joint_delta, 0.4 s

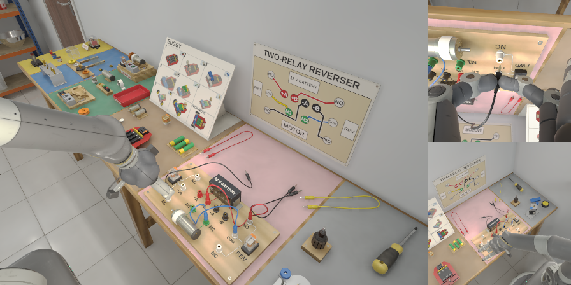R joints 31 -8 49 139 -14 30 -71, 466 99 929, 39 -4 -92, 5 100 -2, 1, tips 0 -16 159, 30 107 171, 0 9 160, -30 95 176. Torso joints 649. Base. Camera 212 -388 1553, 52 54 -66, 70 -72 -3

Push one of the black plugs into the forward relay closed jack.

R576507621510348491670499t500514491i500500500m500483489r500500500 B500500500
